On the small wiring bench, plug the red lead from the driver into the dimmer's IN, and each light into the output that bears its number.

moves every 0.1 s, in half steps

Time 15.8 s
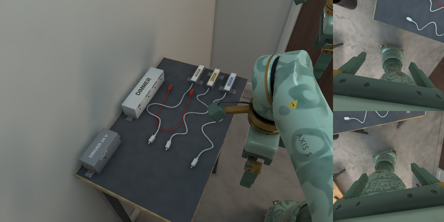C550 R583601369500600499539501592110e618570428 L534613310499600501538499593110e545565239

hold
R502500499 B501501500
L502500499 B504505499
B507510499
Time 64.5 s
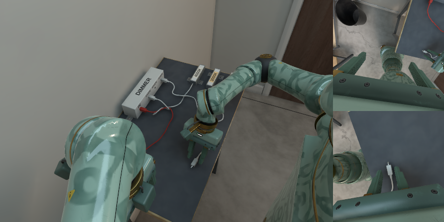C550 R509680346481594471416500555031e573640409 L476613286500600501542499591110e483565214

R497528500
R499516498
R500506500
R502502499
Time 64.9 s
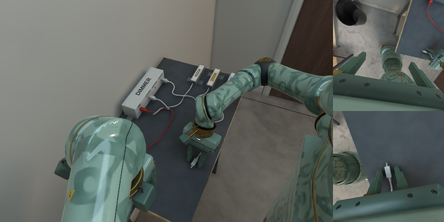C550 R509684346482594471417500555031e573643409 L476613286500600501542499591110e483565214

hold
hold
R500498500500500500469
hold
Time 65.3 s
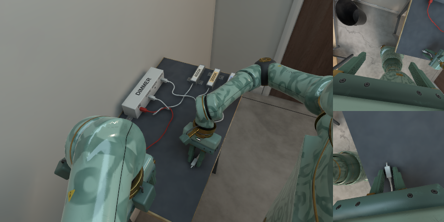C550 R509684346482594471417500555012e573643409 L476613286500600501542499591110e483565214

hold
hold
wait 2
R501488502500504500500
R500472507500510500500
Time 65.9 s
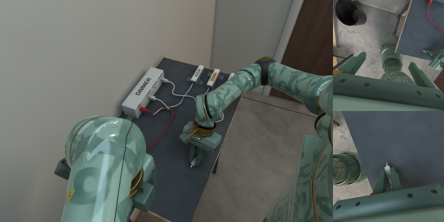C550 R509682347481594472418500557012e573642409 L476613286500600501542499591110e483565214

R493454528500522500500
R487444553500536500500e516466518
R482450582500550500500
R478462603500558500500
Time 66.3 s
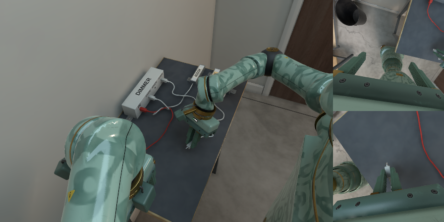C550 R506672360474594479438500578012e577635412 L476613286500600501542499591110e483565214

R473474613498560501500
R473486619500560500500
R474494621500560500500
R472498622501562502500
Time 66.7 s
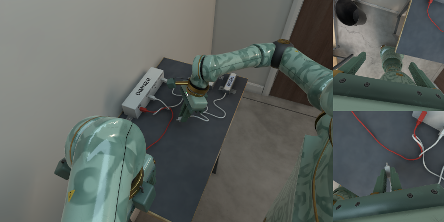C550 R500670385467594491478501598012e584630415 L476613286500600501542499591110e483565214

R470502621501560502500
R467506621501560502500
R460512616500558500500
R457518608500556500500
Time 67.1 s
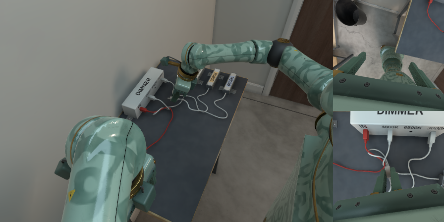C550 R493672410467594506521501598012e583629415 L476613286500600501542499591110e483565214

R455522590503546500500
R455526567503536500500
R465522540503522500500
R476516518501512502500
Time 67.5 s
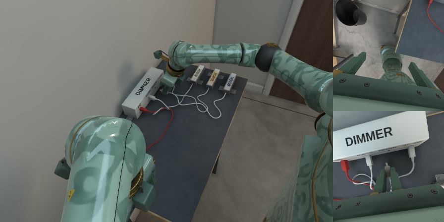C550 R485677423469594514543500590012e574631413 L476613286500600501542499591110e483565214

R488508507
hold
hold
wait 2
R499500506
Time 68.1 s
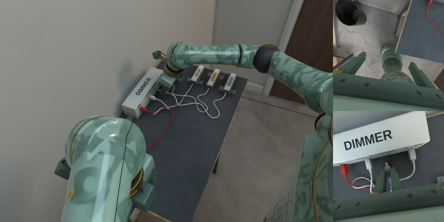C550 R484677424469594515544500590012e573632412 L476613286500600501542499591110e483565214

R496502511
R489502516502500499500
R483502518
R479500516
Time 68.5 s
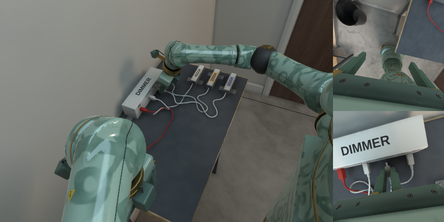C550 R482678427470594515544500590012e570632411 L476613286500600501542499591110e483565214

R477498513
R477498510
R480498507
R482498509
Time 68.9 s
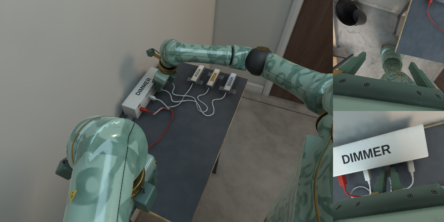C550 R479678429471594515544499590012e565632409 L476613285499600501542499591110e483565214

R483498508
hold
hold
hold
R496500501
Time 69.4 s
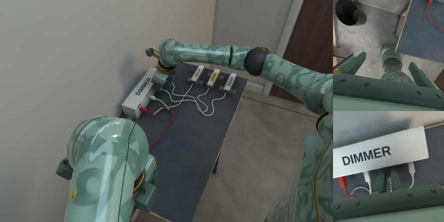C550 R478678429471595515544499590012e564631409 L476613285499600501542499591110e483565214

R503500498
R505498496
hold
hold
R502498496500500500526
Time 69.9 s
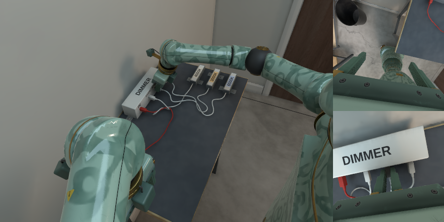C550 R478678429470594516544499590012e566632410 L476613286500600501542499591110e483565214

hold
hold
hold
hold
hold
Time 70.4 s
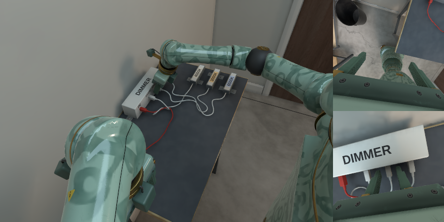C550 R479678429470594516544499590038e567632410 L476613286500600501542499591110e483565214

R502498499
R503490498
R508476497
R515454496
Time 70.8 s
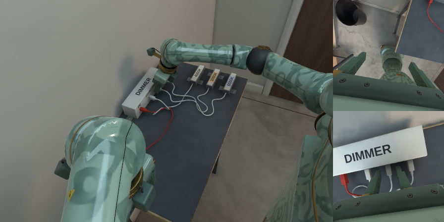C550 R479676428470594516544499590038e567631411 L476613286500600501542499591110e483565214

R525434493
R543418490
R559408488
R573406487
